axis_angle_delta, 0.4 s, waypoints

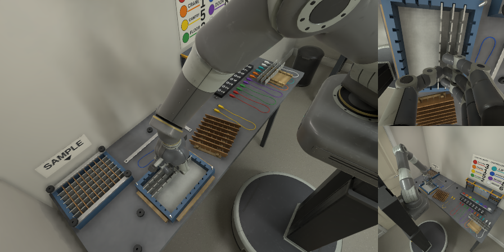R 473 337 883, 11 0 -99, 99 -6 11, 0, tips 0 -7 172, 30 11 176, 0 12 177, -30 11 176. Base. Camera 165 565 1556, 44 -47 -77, -79 -61 -7

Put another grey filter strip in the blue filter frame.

position: -1.2 -14.9 0.7; rotation: -0.41 -0.62 -0.67 0.7; gripper: 0.6; thumb: 0.0 -0.8 0.3; index: 0.0 0.3 0.2; middle: 0.0 0.1 0.2; ring: 0.0 0.3 0.2
base: 0.0 0.0 0.0
